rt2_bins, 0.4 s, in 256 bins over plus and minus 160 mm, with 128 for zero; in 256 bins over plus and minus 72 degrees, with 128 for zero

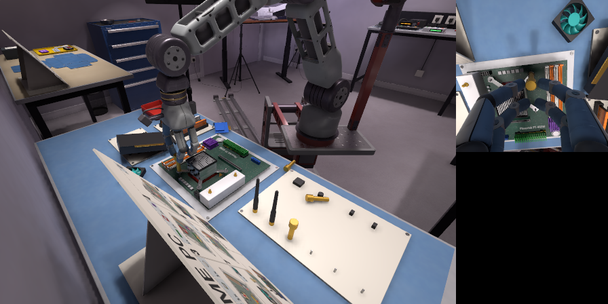R 659 -500 76, 1 0 -100, -78 -63 0, 19, tips 18 -18 147, 18 17 147, -18 11 144, -18 -11 144. Base. Camera 1159 -365 439, -81 -1 -59, -1 100 -1

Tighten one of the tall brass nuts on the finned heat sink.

0 124 118 128 127 128 213 218 128 127 128 128 128 128 128 130 129 128 126 129 128 128 128
